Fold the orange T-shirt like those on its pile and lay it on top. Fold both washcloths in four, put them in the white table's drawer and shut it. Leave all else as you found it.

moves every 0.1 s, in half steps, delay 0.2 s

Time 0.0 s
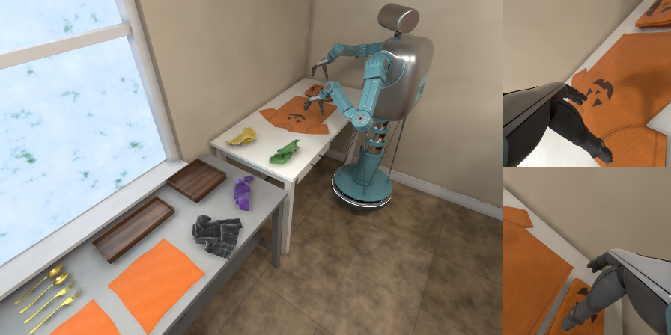C540 R616679728500600500424500565096t515488623i521606624m504606625e693647754 L593702637500600500576500435096t515512623i521394624m504394625e640675558

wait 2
R498502496496500502500
R494504489490502504500
R491508480483504506500e503504500
R488510472476504508500e503504500
R484510465469506509500e506510500
R482510458461510512500e507514498
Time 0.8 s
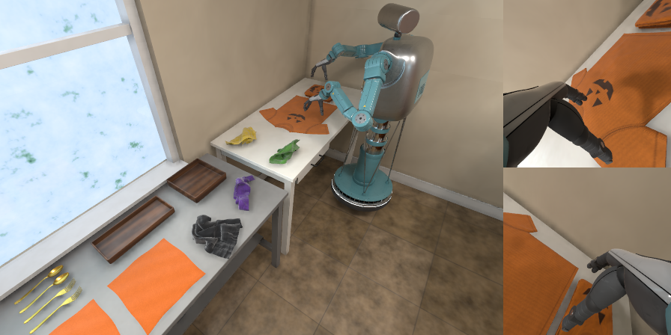C540 R615680724497600491425503566096t515488623i521606624m504606625e694648753 L593701637500600500576500435096t515512623i521394624m504394625e640675558

R478506451452512512500e508516500
R477504445445514514500e510518498
R476498441438518513500e511520500
R474486440430522513500e513520498
R473478441421526510500e514524497
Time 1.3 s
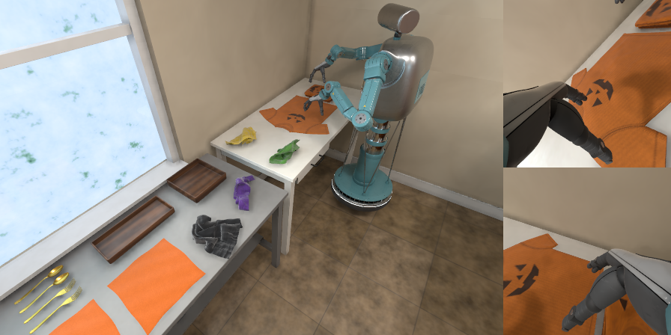C540 R608682710483586452431524568096t515488623i521606624m504606625e695652753 L593701637500600500576500435096t515512623i521394624m504394625e640675558

R472466446412530508500e515526495
R471456455407534505500e517528497
R470444471400536501500e518528495
R467434488391538498500e520528494
R468430508385540496500e521530492
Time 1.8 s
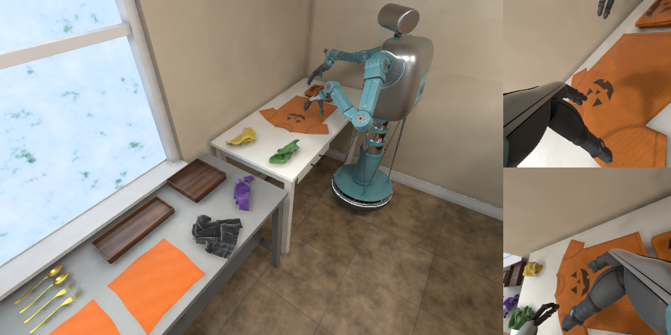C540 R600671694458527413444568548096t515488623i521606624m504606625e698658752 L593702637500600500576500435096t515512623i521394624m504394625e640675558

R470430529378540494500e522532491
R476432546374538493500e524536487
R486436556370534495500e525544480
R500444558366528499500e525550471
R511452561366524505500e526552464
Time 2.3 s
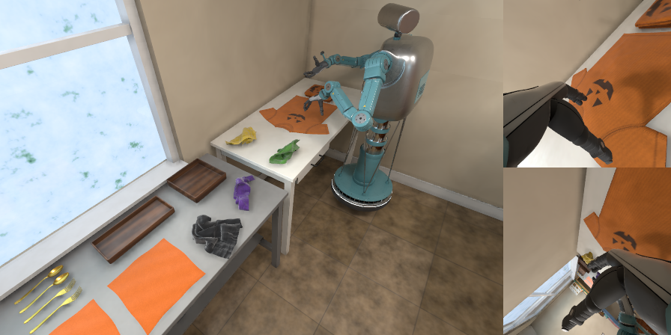C540 R591649702430447453454584473096t515488623i521606624m504606625e704666750 L593701637500600500576500435096t515512623i521394624m504394625e640675558

R521458567364520509500e523550458
R527468579364518512500e517544456
R529486591366520513500e512538459
R532506594367520515500e508530460
R533532593369522516500e505526463
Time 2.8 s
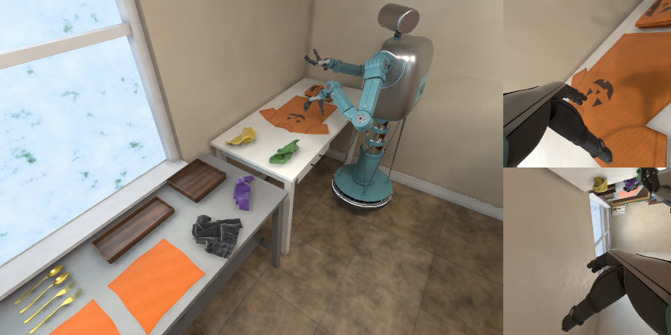C540 R595638725433443548440503420096t515488623i521606624m504606625e710678740 L593701637500600500576500435096t515512623i521394624m504394625e640675558

R538556588372524516500e503520467
R539584587374526510500e505514480
R535600583387526503500e507502501
R529598574411522492500e508490524
R523584569432514485500e508480541
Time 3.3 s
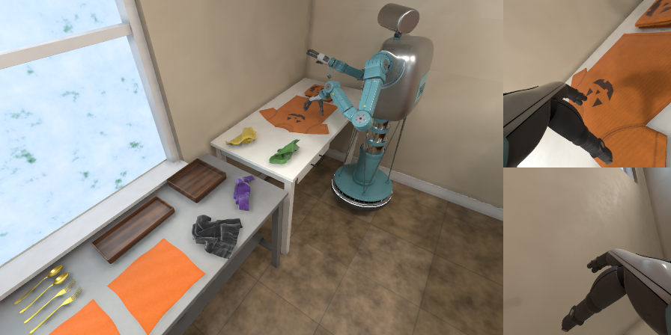C540 R606656751452526584432428483096t515488623i521606624m504606625e712685732 L593701637500600500576500435096t515512623i521394624m504394625e640675558

R523568563444510480500e510472548
R525558555450510480500e511470549
R529550547454510481500e511468546
R532544542457510481500e514470544
R535536536459510483500e514470541
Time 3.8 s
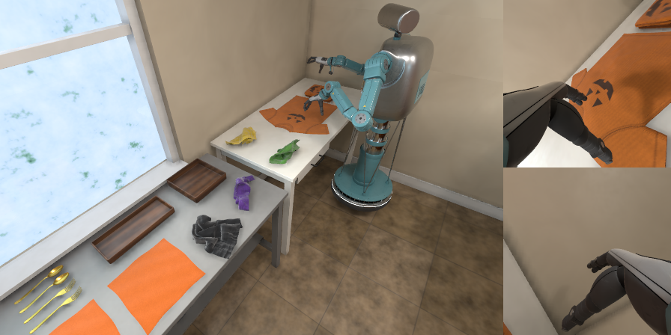C540 R613678767469575559424444532096t515488623i521606624m504606625e715679742 L593701637500600500576500435096t515512623i521394624m504394625e640675558

R536528529461510483500e514470538
R536522520464508485500e514470532
R534516516466508487500e513474529
R534512513469508487500e513476527
R531506511473506488500e512476522
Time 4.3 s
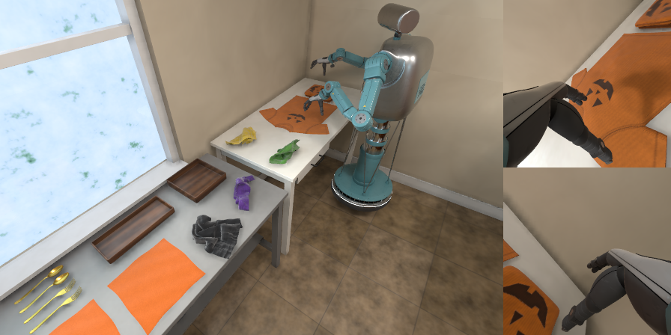C540 R624687774486594530421471554096t515488623i521606624m504606625e719671753 L593701637500600500576500435096t515512623i521394624m504394625e640675558

R530502506476506491500e512478520
R527500504479506491500e509482517
R523500502483504492500e509486514
R516498501486504495500e506488511
R514498500489502495500e506490508
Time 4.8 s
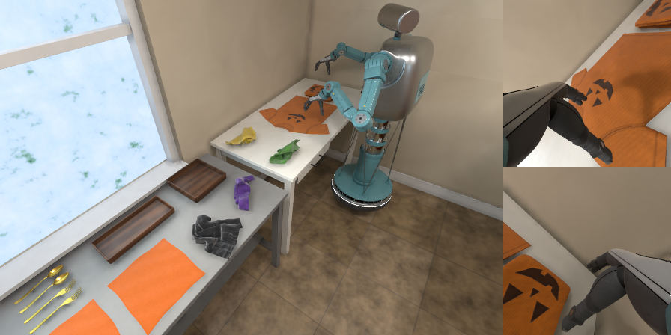C540 R632689775497600508423493563096t515488623i521606624m504606625e722666759 L593702637500600500576500435096t515512623i521394624m504394625e640675558

R511500500491502497500e504492507
R506500500496502499500
R501500501499500499500
R500498500
hold
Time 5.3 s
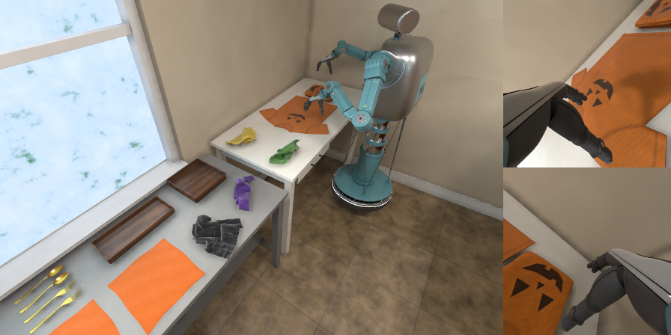C540 R635689775500600500424500565096t515488623i521606624m504606625e724663761 L593701637500600500576500435096t515512623i521394624m504394625e640675558

R500500500
hold
B500507501
B499519504
B499533506
B498545508
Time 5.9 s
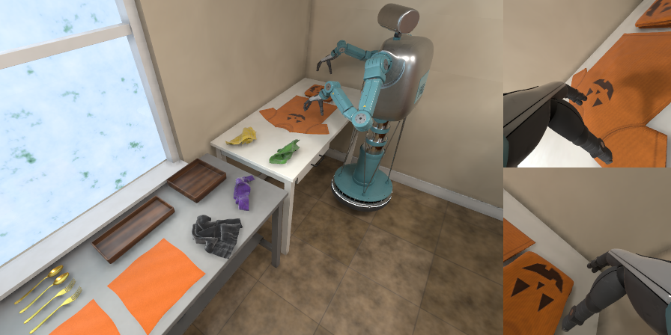C540 R635689774500600500424500565096t515488623i521606624m504606625e723663760 L593701637500600500576500435096t515512623i521394624m504394625e639675557

B498554510
B497558511
B497558510
B498554510
B498546509
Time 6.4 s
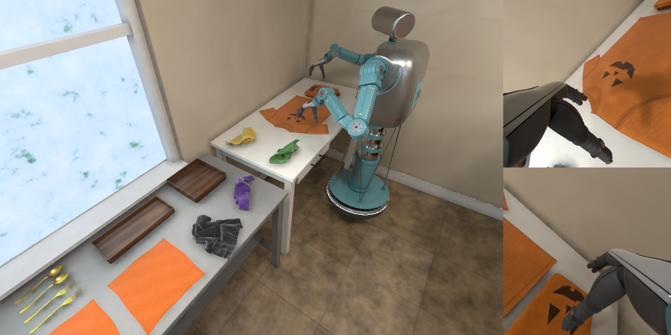C540 R615689751500600500422500562096t515488623i521606624m504606625e703663740 L577701612500600500578500438096t515512623i521394624m504394625e627675535

B498536507
B499523504
hold
hold
hold
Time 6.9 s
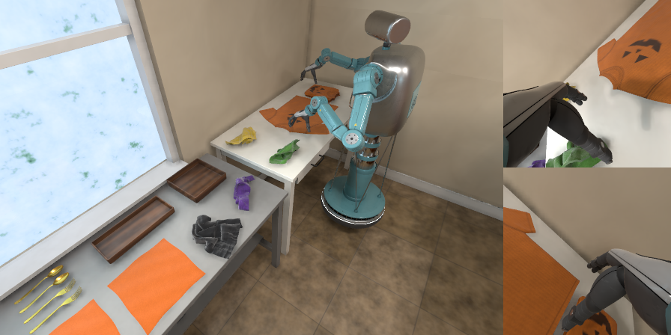C540 R597688729500600500420500560096t515488623i521606624m504606625e686663721 L564702589500600500580500440096t515512623i521394624m504394625e616675514

hold
hold
hold
hold
R499502501t500502501i500498501m500497500 L497500506t500498501i500502501m500503500
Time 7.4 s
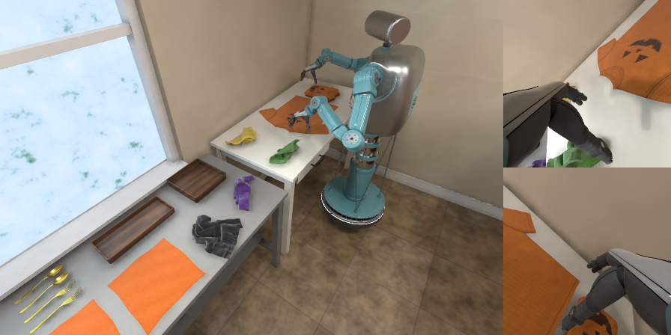C540 R597688730500600500420500560096t515488623i521606624m504606625e686663722 L564702590500600500580500440096t515512623i521394624m504394625e616675514

R499504501t500507502i500496501 L493500513t500493502i500504501
R499508504t500501501i500498501m500498500 L486502526t500499500i500502500m500502500
R499512507t500505500i500495500m500495500 L483502539t500495500i500505500m500505500
R497514509t500504500m500495500 L479502549t500497500i500504500m500505500
R495516509t500505501i500495500m500495500 L473502554t500494500i500506500m500505500
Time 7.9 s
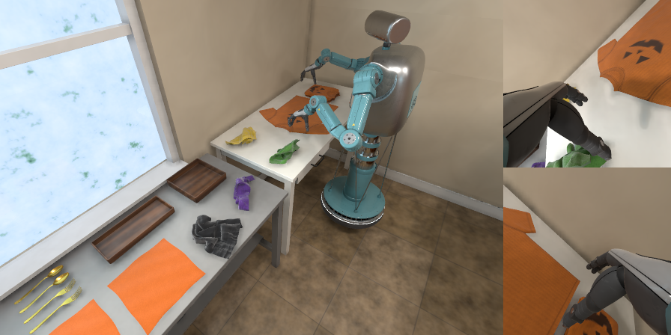C540 R597689730500600500420500560096t515492624i521602625m504604625e686663722 L563702593500600500580500440096t515508624i521398625m504396625e613677516

R495520511i500497500m500495500 L469504564i500502500m500501500
R495522511i500495500m500495500 L466504570t500489501i500507501m500504500
R496524513t500500499m500495500 L465504572t500497500i500503500m500502500
R496526513t500502499i500495500m500495500 L464504573t500496500i500505500m500505500
R495526511t500503499m500496500 L464504573m500505500
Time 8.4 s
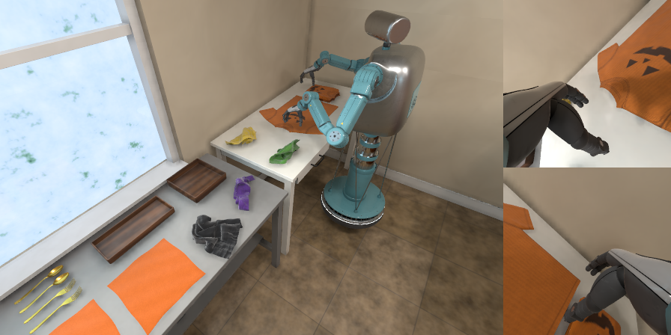C540 R596694733500600500420500560084t515497625i521595625m504596625e686664721 L555703608500600500580500440082t515500624i521405625m504402625e600682532

R495524511t500506500i500495500m500495500 L465506572t500496500i500505500m500505500
R496526513t500506500i500496500m500496500 L465506566m500505500
R497526511t500506500i500494500m500495500 L466506562t500495500i500505500m500505500
R497526509t500505500i500496500m500496500 L469508556m500505500
R497524509t500505500i500497500m500496500 L471508547t500496500i500503500m500505500
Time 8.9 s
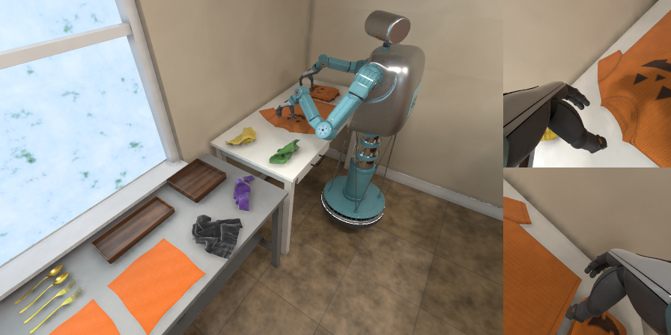C540 R595701736500600500420500560071t515502624i521588625m504589625e686666720 L546704628501600499580499440069t515495624i521412625m504409625e592684552

R496526507t500505500i500497500m500498500 L476512540t500493500i500505500m500502500
R497528506t500514500i500490500m500496500 L475516537t500484499i500511500m500505500
R499530504t500501500i500499500m500499500 L475522535t500498500i500502500m500501500
R499532507t500507500i500496500m500496500 L475528535t500503500i500498500m500502500
R499534507t500497500i500503500m500499500 L477534533m500501500
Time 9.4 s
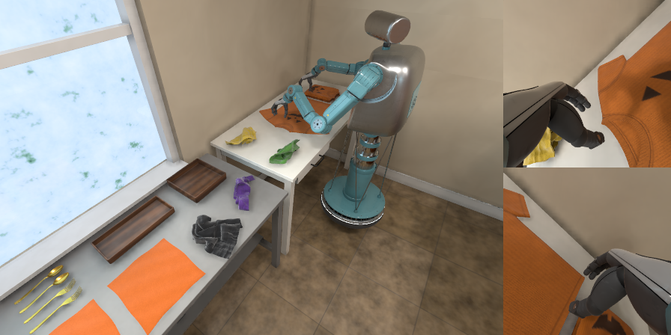C540 R594708738500600500420500560055t515512624i521581625m504583625e686668718 L538707640500600500580499440052t515485624i521420625m504416625e588683564

R497536506t500499500 L477536533i500499500m500502500
R499534504 L478538529t500501500
R499532504i501500500m500499500 L479536527t500499500i500501500m500502500
R499528504i500499500 L484532523
R500524503i500499500m499500500 L486526520t500498500i500502500m500502500
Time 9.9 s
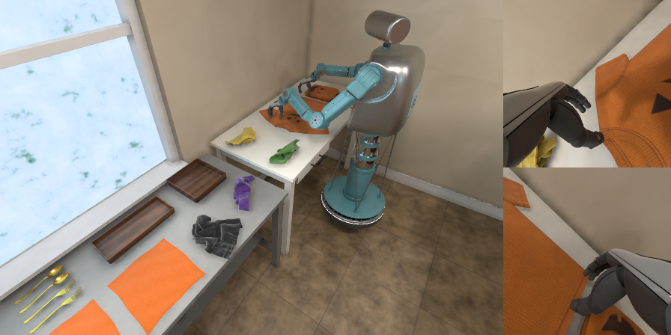C540 R594717740500600500420500560053t515513624i521581625m504581625e686670716 L532716649500600500580499440054t515487624i521419625m504418625e587681573

R501518501t500505500i500497500m500499500 L489520512t500495500i500503500
R501512501t500501500i500499500 L493514507t500499500i500501500
hold
hold
L500500500
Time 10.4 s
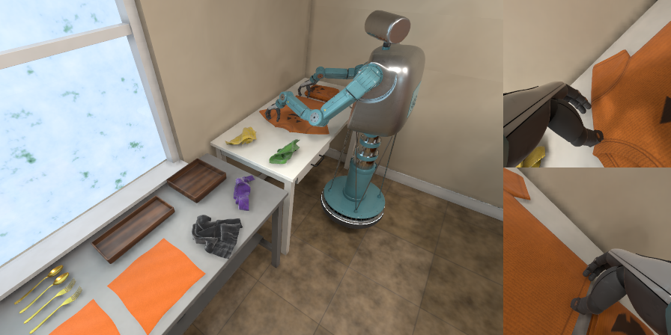C540 R594723741500600500420500560049t515515624i521579625m504580625e685672715 L528723654500600500580500440048t515484624i521421625m504421625e587680578

hold
R499500501
R499502501 L503502503
R499504499 L504506507
R500508500 L509510511
R500512500 L510510515
R500514500 L510512512
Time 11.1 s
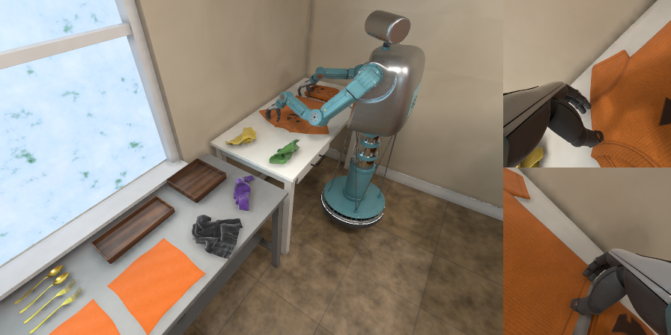C540 R593723741500600500420500560050t515514624i521579625m504580625e685672714 L529723655500600500580500440049t515485624i521421625m504421625e587680579

R500512500 L507512510
R500510500 L504512504
R500510500 L501510501
R500510500 L500508500
R500506500 L500506500
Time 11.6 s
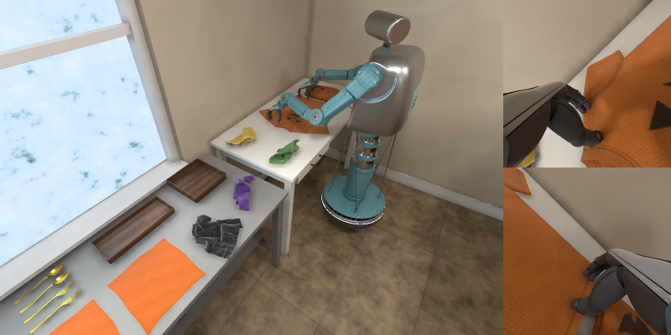C540 R593726741500600500420500560050t515514624i521579625m504580625e685672714 L531726657500600500580500440049t515485624i521421625m504421625e589681581

L500504500
hold
R500504500t500502500i500498500m500498500 Lt500498500i500502500m500502500
Rt500509499i500494499m500497499 Lt500491499i500506499m500503499
Rt501520497i500488498m500494499 Lt501482497i500511498m500506499
Rt502526494i499484497m500491498 Lt501478495i500514497m500508498
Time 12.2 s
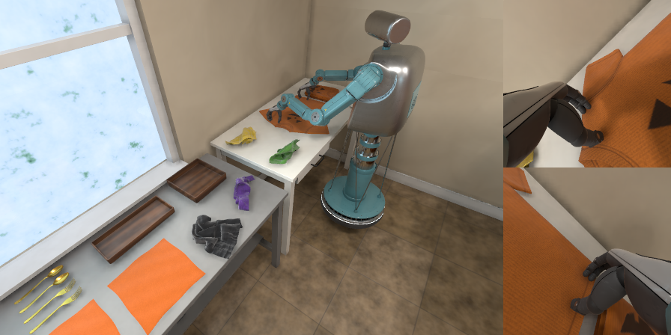C540 R593728741500600500420500560049t515515624i521578625m504579625e685673713 L531728657500600500580500440048t515485624i521422625m504422625e589681581

Rt501519496m500492499 Lt501485497i500511499m500507499
Rt500507499i500494500m500494500 Lt500495500i500505500
Rt500499502 Lt500502502i500501501m500502501
Rt499494502i500502501m500500501 Lt499506502i500497501m500500501
Rt499488502i500507501m500503501 Lt499510502i500494501m500498501
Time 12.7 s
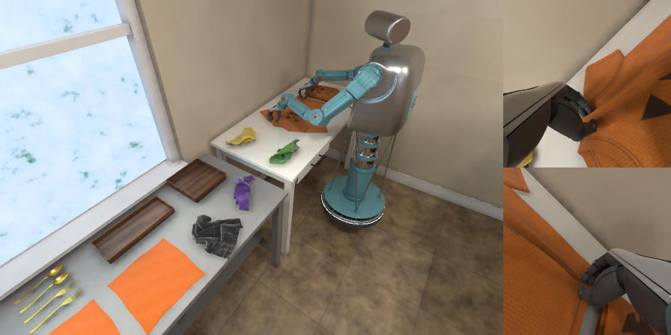C540 R593728741500600500420500560012t516538621i521562623m504568624e685673713 L531728657500600500580500440016t516464621i521436624m504431624e589681581

Rt499486503i500510502m500505502 Lt499512502i500492501m500497501
Rt499487502m500505501 Li500493501
Rt499490501i501506501 Lt500507501i500494501m500498501
Rt500493501i501504501m499503501 Lt500505501m499498501
Rt500495501i501504501 Lt500505501
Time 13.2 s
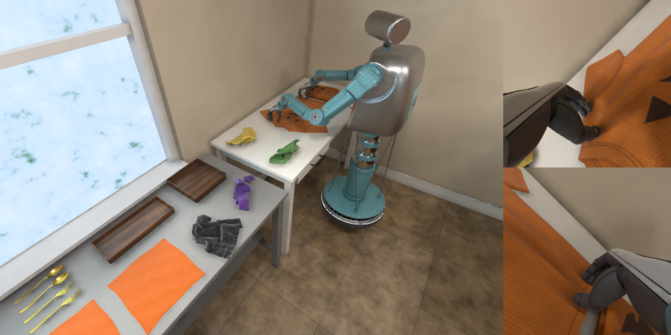C540 R593728741500600500420500560033t515523624i521571625m504572625e685673713 L531728657500600500580500440033t515477624i521429625m504428625e589681581

Rt500501500i500499500m500498500 Lt500500501i500501500m500501500
Rt501510499i500494499 Lt500494499i500502500m500502499
Rt501519496i499488497m500494498 Lt501486497i500507499m500504499
Rt502525493i499485496m500493497 Lt501480495i500511498m500507498
Rt502522493i499486496m500492498 Lt502482495i500511497
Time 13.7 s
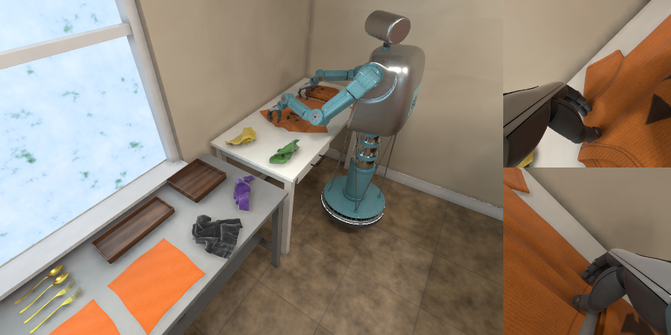C540 R593728741500600500420500560031t515524624i521570625m504571625e685673713 L531728657500600500580500440033t515477625i521428625m504429625e589681581

Rt501513496i500491498m500494499 Lt502482494i500512497m500508498
Rt500508498i500493499m500495500 Li500509498m500507499
Rt500506498 Lt500493498
Rt500506498m500497500 Lt500491497i499508498m500505499
Rt500504499 Lt500492497
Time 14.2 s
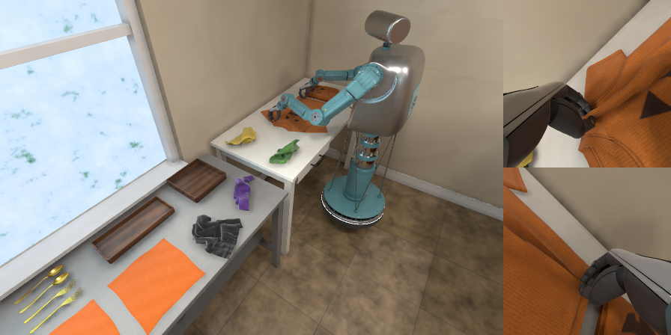C540 R593728741500600500420500560002t517543620i521559623m504562623e685673713 L531728657500600500580500440002t517457620i521440623m504438623e589681581

Rt500505499m500497500 Lt500490496i499510497m500505499
Rt500509497i500491497m500496499 Lt501489496i500511497
Rt501513495i500488496m500495499 Lt501485493i500514495m501506498
Rt502521490i499483493m500492497 Lt502477489i500519492m501509497
Rt502524488i499480492m501491497 Lt503475487i499520491m501510496
Rt503527485i499478490m501491496 Lt503473485i498522490m500510496
Rt503528484i497478489m501491496 Lt502472484i497523489m500511495
Rt503529484i494480490m500490496 Li498524489
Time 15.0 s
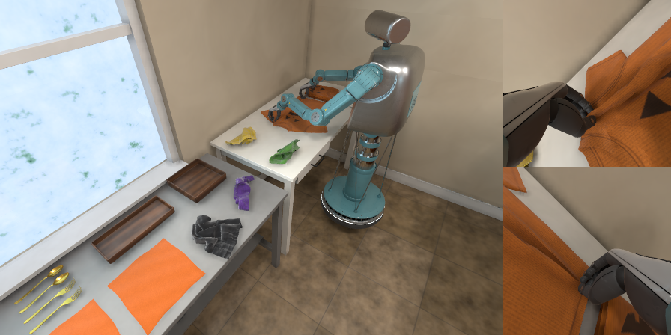C540 R593728741500600500420500560000t517543621i523557624m504557623e685673713 L531728657500600500580500440000t518456621i522440624m505442624e589681581

Ri498478489 Lt502472484
Rt505529484i498477489 Lt501471484
Rt505529483m501489495 Li496524489m501510495
Ri497476488 Li497525488m501511495
Rt505530483 Lt502471483
Rm500489495 Li497526488
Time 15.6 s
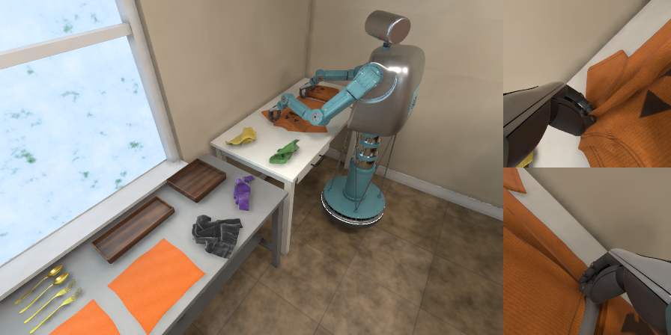C540 R593728741500600500420500560000t515544621i522556624m504556624e685673713 L531728657500600500580500440000t519455621i523440625m505444624e589681581

Ri497476488
Rt505531482m501488495
Lt503470483
Ri497475487
R500500500 L499498501
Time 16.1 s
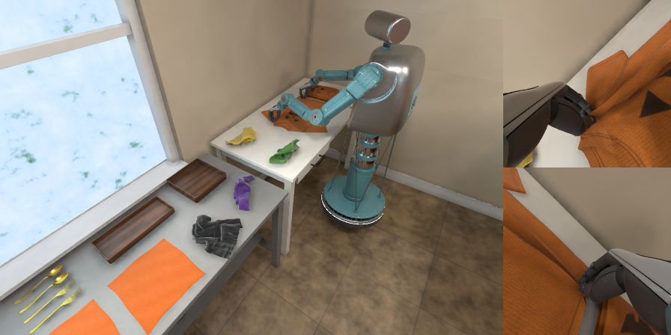C540 R593727741500600500420500560000t515544622i522555625m504555624e685673713 L531728657500600500580500440000t518455621i521440625m505444624e589681581

R500496500t505532481m500488494 L499494501i498527487m499511494
R500486500501500501500 L499484501501500501500
R499478501i497475487 L499476501502500504500
R499470501500500503500 L500470500t502470482
R499464501502500504500e506488514 L497466500501500501500m502510495
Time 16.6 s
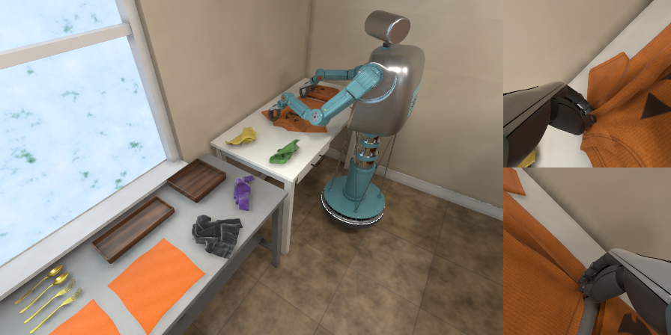C540 R593725741500600501420499560000t515544622i522555625m503554624e685673714 L531725658499600501580501440000t519455622i522440625m503446623e589681581

R499460501 L496460502503500503500
R499458501503500503500m502488494 L499458501503500503500
R499456501503500503500 L499456501503500503500
R499456501503500503500i498474487 L499454501502500504500
R497456503502500504500 L499456501502500504500
